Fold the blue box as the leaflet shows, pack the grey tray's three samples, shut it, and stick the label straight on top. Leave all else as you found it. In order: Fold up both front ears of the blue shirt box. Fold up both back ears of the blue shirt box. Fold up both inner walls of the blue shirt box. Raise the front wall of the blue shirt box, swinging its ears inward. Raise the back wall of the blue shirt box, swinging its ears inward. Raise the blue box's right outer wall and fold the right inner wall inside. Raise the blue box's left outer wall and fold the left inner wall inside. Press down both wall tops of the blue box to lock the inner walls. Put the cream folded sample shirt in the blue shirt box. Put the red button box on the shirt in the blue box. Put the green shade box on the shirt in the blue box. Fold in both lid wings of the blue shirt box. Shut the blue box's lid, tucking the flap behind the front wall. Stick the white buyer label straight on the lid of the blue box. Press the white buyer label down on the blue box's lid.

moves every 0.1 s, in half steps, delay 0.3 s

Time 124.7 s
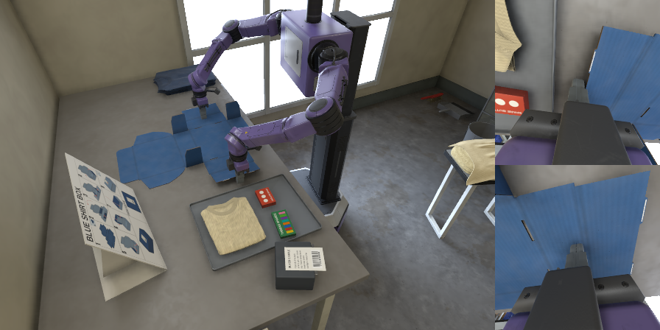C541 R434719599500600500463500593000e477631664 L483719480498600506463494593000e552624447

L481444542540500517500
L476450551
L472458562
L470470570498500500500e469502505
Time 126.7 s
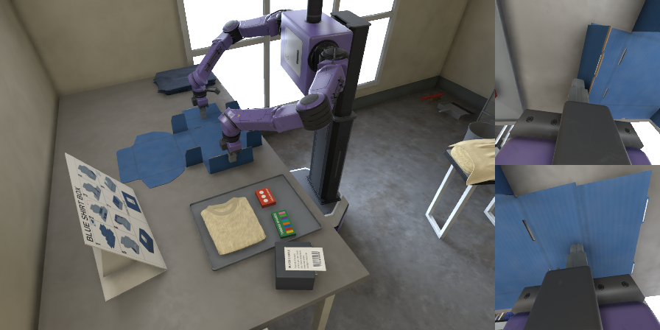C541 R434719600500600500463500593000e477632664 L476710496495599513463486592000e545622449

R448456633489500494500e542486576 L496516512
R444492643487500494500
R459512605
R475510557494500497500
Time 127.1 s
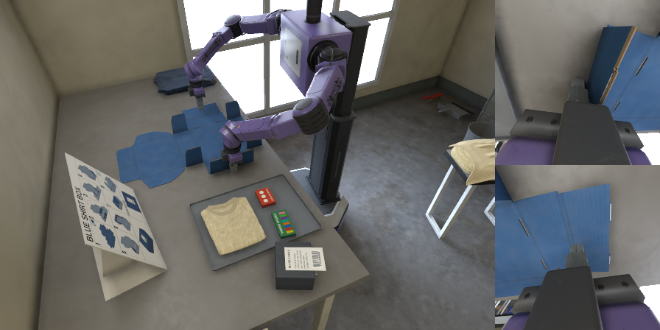C541 R429707613501600497462503593000e481627674 L476719496495599513463486592000e542625451

hold
hold
hold
R497526506 L499504506
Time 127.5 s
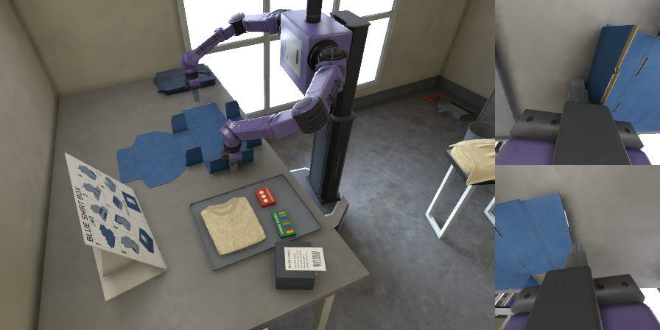C541 R423709627504600492462509592000e485627679 L476719497495599513463486592000e542625451

R494550509 L498504512
R495562505506498503500
R499554496509498506500
R504534487
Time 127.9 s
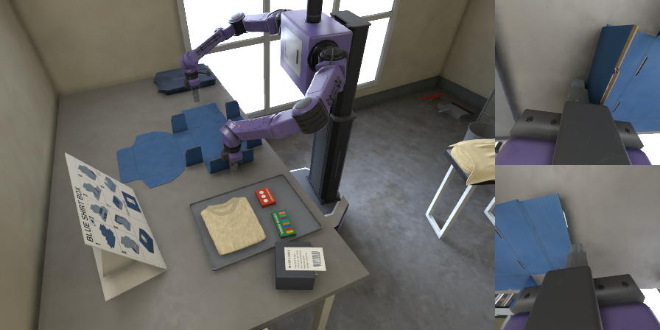C541 R423712627504600492463508592000e484628678 L476719497495599513463486592000e542625451

R509518481502500500500
R507492479479500491500e509512508
R507472481457500481500
R508456477441500476500
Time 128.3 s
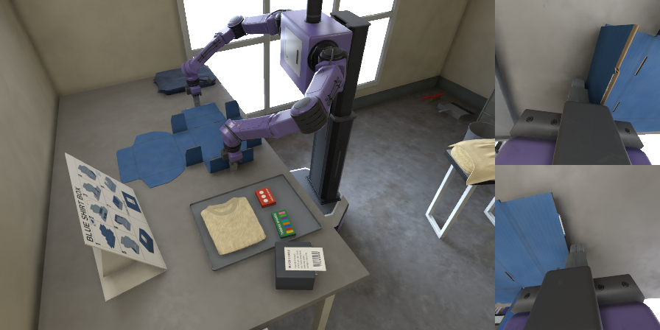C541 R423719626501600496462504592000e483630676 L476719497495599512463487592000e541625451

R511448471443500479500
R515446460460500485500
R519450448
R524458437492500497500
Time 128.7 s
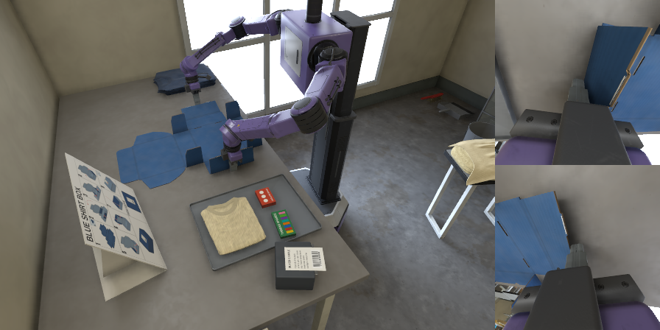C541 R425713622513595470464533587000e486632679 L476719498495599512463487592000e541625451

R528470428500500498500e493494493
R531486422510500504500
R531502420521500507500
R531520420530500513500
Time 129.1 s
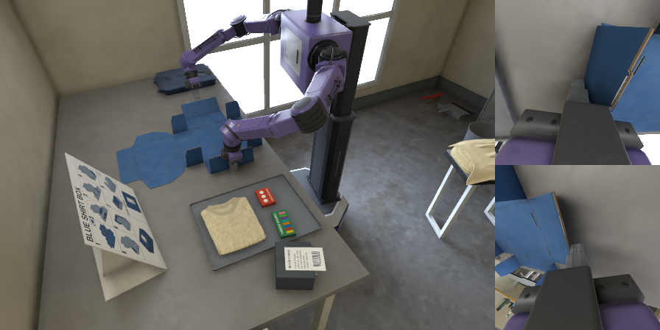C541 R429705613516591461465542584000e486630680 L476719498495599512463487592000e541625451

R531536424538500514500
R524552439544500517500e461504431
R518556454543500519500
R510544473532500515500
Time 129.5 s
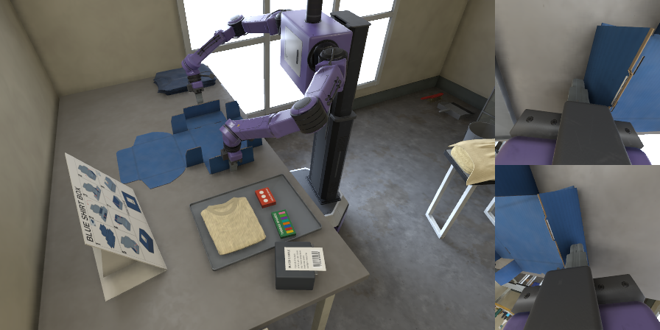C541 R434707600511596475463527589000e481629674 L476719498495599512463487592000e541625451

R504520488
R497484506502500500500
R490456523492500497500
R480444547487500494500
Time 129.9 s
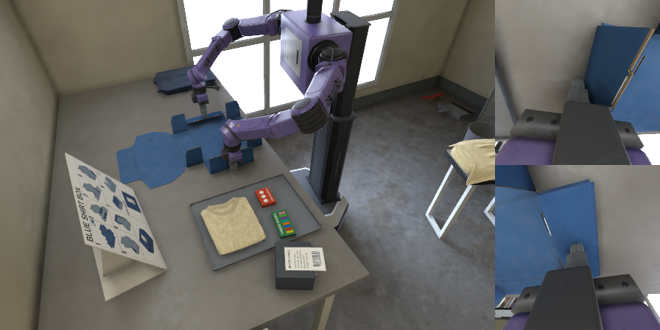C541 R436714595502600494462506592000e477630664 L476719498495599513463486592000e541625451

R471454566487500496500e526484555
R468490574e525502545
R470532570496500497500e520518528
R480568547e509530506
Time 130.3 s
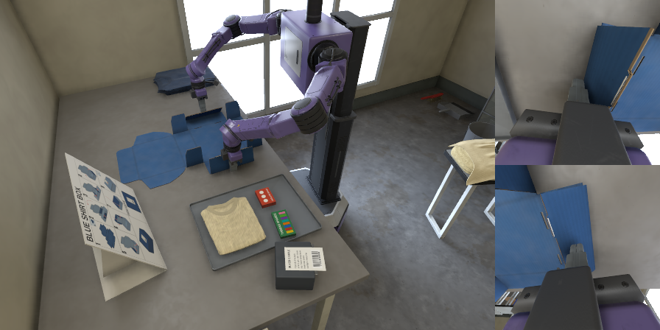C541 R433706602504599488462513592000e479626671 L476719498495599513463486592000e541625451

R490584525e502534490
R500570500
R504546488 L499504506
R507520481 L496504512
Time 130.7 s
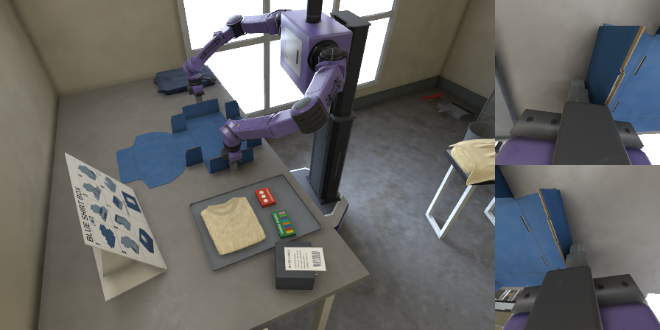C541 R430714610506599487462514591000e481630673 L476719498495599512463487592000e541625451

R507506479 L493504517
R507504483 L493504517
L494504513502500500500
R502504490 L496504512
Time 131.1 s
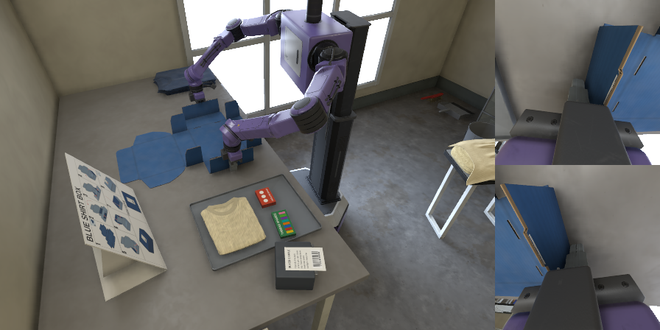C541 R431720608505599488462513592000e481632671 L476719498495599512463487592000e540625452

hold
hold
R502492490494500499500 L496492510506500503500e511506496
R502480488490500496500 L496480512510500504500
R504466487485500495500 L493466515513502506500
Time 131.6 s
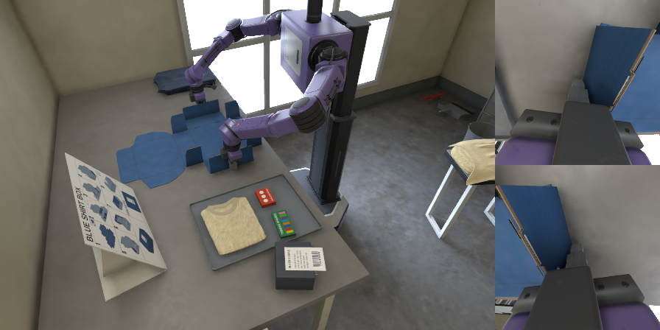C541 R431719607505599488462513592000e480632671 L476719499495599512462487592000e540625452

R507454481483502493500 L493454519517502507500
R510450475479502493500 L492450523521502509500
R513450468477500490500 L491450529525500510500
R514454462475500490500e508498513 L488452537525502510500
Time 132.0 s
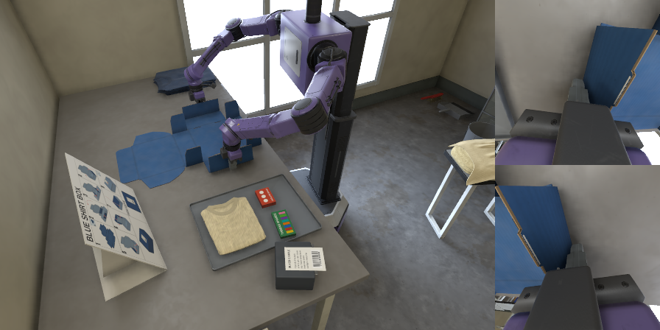C541 R431716607507599484462517591000e481631673 L475717499493598516462483591000e543625450

R517456458473500490500e510504514 L485456540525502510500
R518464454473500490500 L482462546525502510500
R518470454475500490500 L482470546523500510500
R514484464483500493500 L486482536517500507500
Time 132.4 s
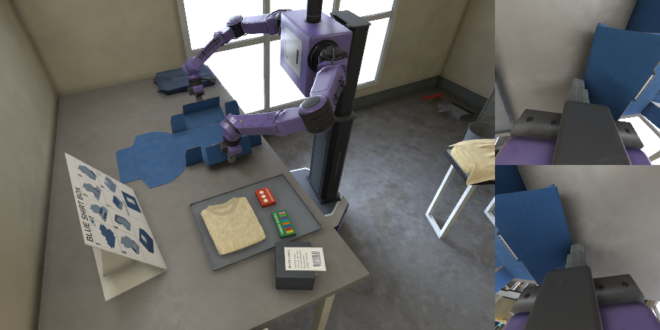C541 R432708604511596474463529588000e482629675 L474708502488595527463470588000e547623448

R507494483 L495494517
R491500519506500501500 L509498479496502497500
R477492555517500507500 L523488443483502491500
R470466574534500514500 L531464424468500487500e519476493
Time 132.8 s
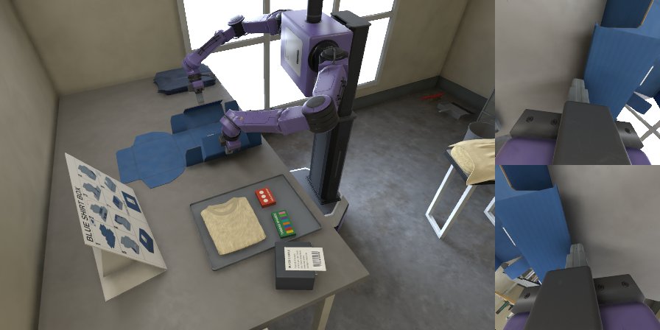C541 R435702598516591462465541584000e483630676 L472703508484591538465459584000e548623448

R472446574542500519500 L532446426458500483500e513470494
R480452551534502516500 L520452449466500486500
L510472473479500491500
L502492490
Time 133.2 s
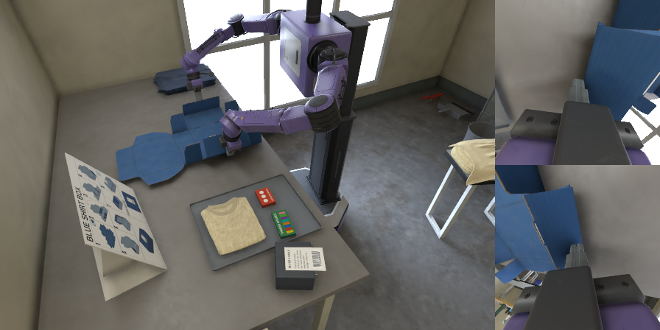C541 R431700606512595473463530588000e483625678 L475700500488595528464469588000e552620447

hold
hold
R502498500
hold
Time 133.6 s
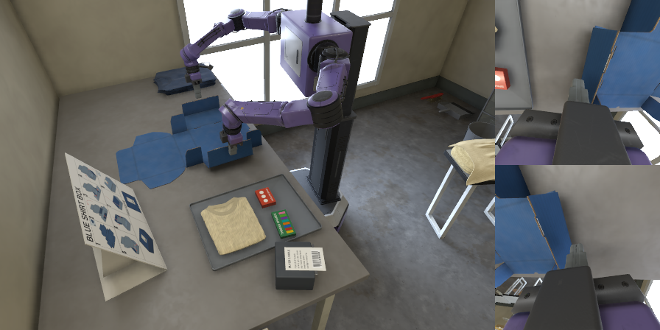C541 R429695611506598484463517591000e483622678 L477695495493598517463482591000e551618447

R500474486498484502540e498498498 L511486508498518502540
R499428457492458509540e490486488 L531462521493552503540
R508404416488430514540e482484475 L549440536489584504540
R526418379485414518540e471492455 L559432548487600506540
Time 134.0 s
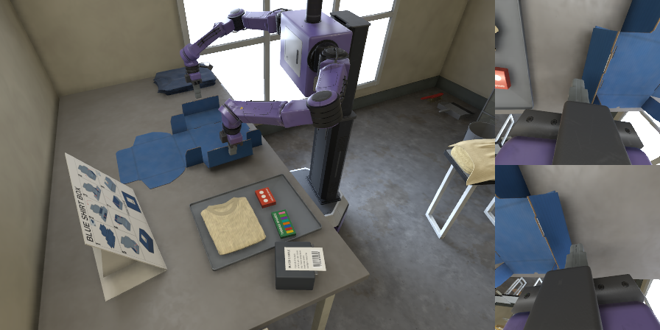C541 R429695611506598484463517591000e483622678 L477695495494598516463482591002e551618447

R544456351485410518540e465506440 L559446560487606506536
R555490337485412518524e462516425 L556472578487606504500
R557508333483416518500e461524413 L551498595487608504500
R559516333483418518500e465530403 L549516611488608502500
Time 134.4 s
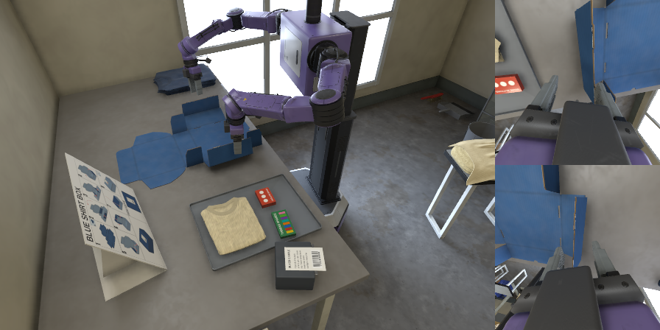C541 R432682597506598480430519569080e479621672 L485686501497599513507488599092e553615446

R561528338483420518500e471542394 L548528619487606504500
R558544341485424518500e479548389 L547532623489606504500
R554572353485430516500e490558389 L538532603491586505500
R548598368488436514500e501568391 L524530565496554501500
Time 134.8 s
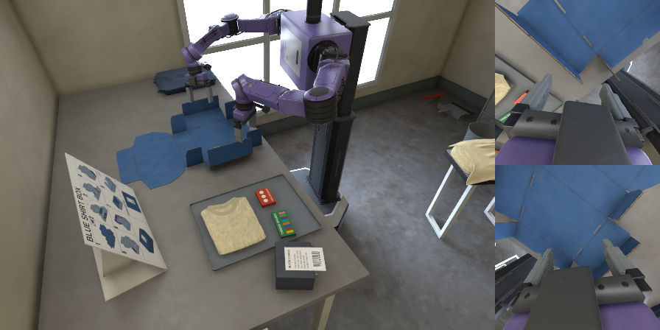C541 R441683569508596474404514525094e473625656 L493685517501600505565496576094e542615450

R544620381488444512500e513576395 L510538526
R540632389488448512500e525580395 L501552504
R532622412490458511500e529568409 L500566498
R521598447e526552439 L500572500
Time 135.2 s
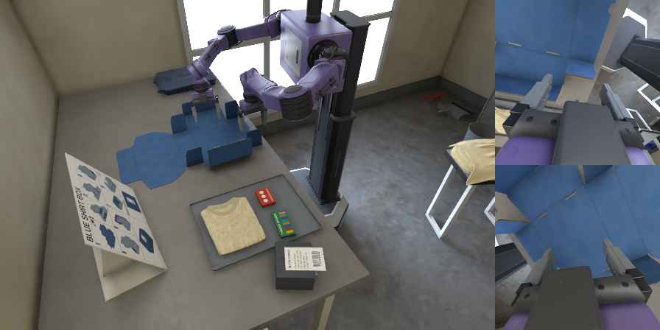C541 R451697542512595470402506479094e472636637 L499691533500600500592500539094e530618457

R507568481e519534471 L500560500
R500548500 L500536502
R499534504
R498528502 L500502500
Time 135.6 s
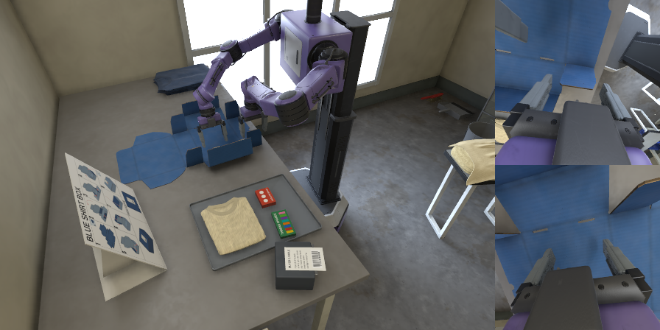C541 R456714530514594469408501461094e477645625 L499701533500600500592500539094e529624458

R500520500
hold
hold
hold
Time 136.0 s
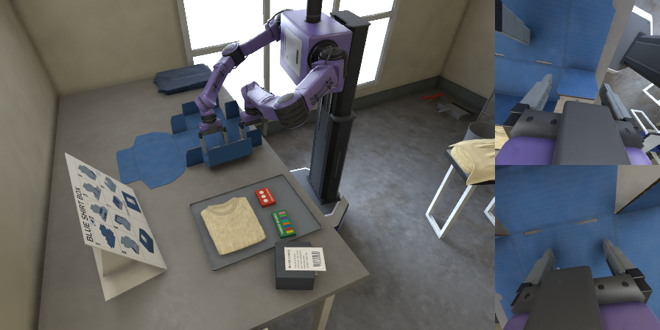C541 R456718531513594468408500461094e478647624 L499704533500600500592500539094e529625458

hold
hold
L494500497
hold
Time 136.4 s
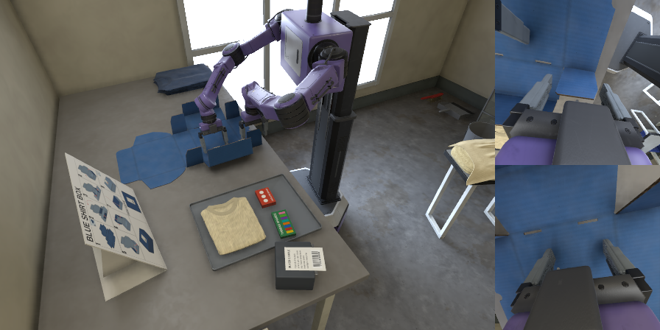C541 R456718531513594469408500461094e478647624 L499704533500600500592500539094e529625458

hold
hold
L498502498
hold
L496502497
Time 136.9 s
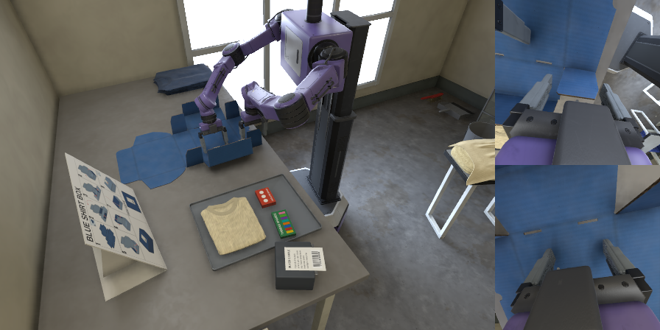C541 R456718531513594469408500461094e478647624 L499704533500600500592500539094e529625458

L489500494
L479498491
L472488487
L468478487
L460470483
L453468480
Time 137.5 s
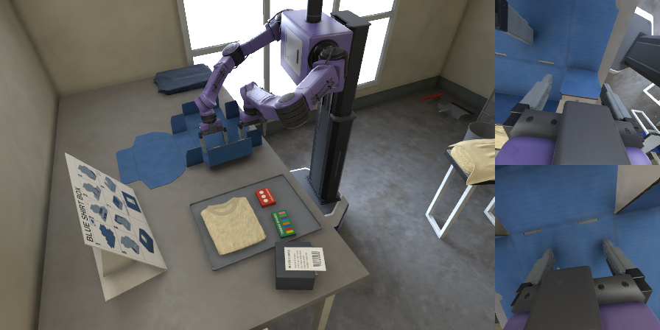C541 R456718531513594469408500461094e478647624 L497704532500600500592500539094e529625458

L445470477e498490502
L437474476
L430480472
L424488469
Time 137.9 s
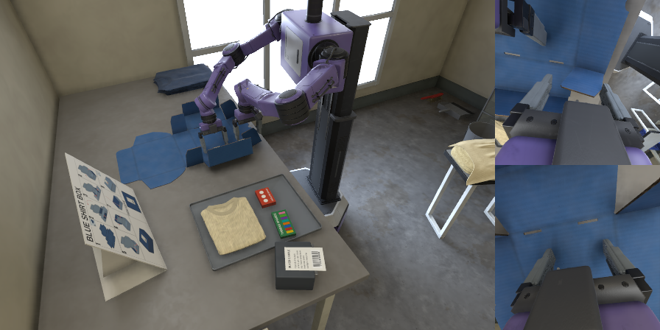C541 R456718531513594469408500461094e478647624 L490698529501600501592499539094e529621458

L420498467
L420508467e486510512
L424520467
L432528471
